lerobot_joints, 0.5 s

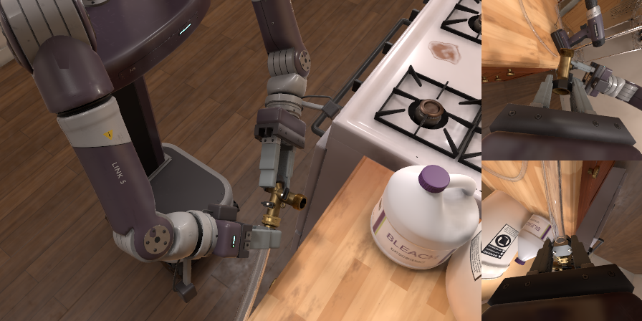R joints 24 50 4 89 -108 -54 -3, 584 -233 126, 45 65 -62, -80 -2 -60, 37. L joints -22 23 57 62 -61 -43 -88, 549 -150 153, 44 -81 -38, -33 -54 77, 36. Torso joints 782. Camera 725 -487 777, -33 45 -83, 80 60 0
{"right_j1.pos": 23.9, "right_j2.pos": 50.4, "right_j3.pos": 3.7, "right_j4.pos": 88.9, "right_j5.pos": -108.2, "right_j6.pos": -54.3, "right_j7.pos": -3.5, "right_grip.pos": 39, "left_j1.pos": -22.0, "left_j2.pos": 23.5, "left_j3.pos": 57.0, "left_j4.pos": 61.8, "left_j5.pos": -60.6, "left_j6.pos": -42.6, "left_j7.pos": -88.1, "left_grip.pos": 38, "t1.pos": 782.0}

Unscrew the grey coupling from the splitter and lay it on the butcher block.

{"right_j1.pos": 26.3, "right_j2.pos": 48.1, "right_j3.pos": 12.3, "right_j4.pos": 95.5, "right_j5.pos": -82.2, "right_j6.pos": -60.5, "right_j7.pos": -33.7, "right_grip.pos": 0, "left_j1.pos": -22.2, "left_j2.pos": 29.4, "left_j3.pos": 39.2, "left_j4.pos": 72.3, "left_j5.pos": -71.3, "left_j6.pos": -38.1, "left_j7.pos": -32.5, "left_grip.pos": 0, "t1.pos": 782.0}
